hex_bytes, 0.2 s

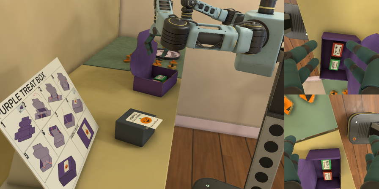R 266 345 1604, 1 100 0, 88 -1 -47, 112, tips 19 -68 130, 19 70 129, -19 72 128, -19 -71 129. L 98 329 1250, 1 100 0, -95 1 32, 48, tips 19 32 131, 19 -32 131, -19 -32 131, -19 32 131. Base. Camera 1406, 3 40 92, 100 -8 0

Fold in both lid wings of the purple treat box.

5E96FB74380F80F7AE1698008627FD8007B680180079C80880085E80181CA3F7957EC8038889E8800800800800800800800800800800800800800800800
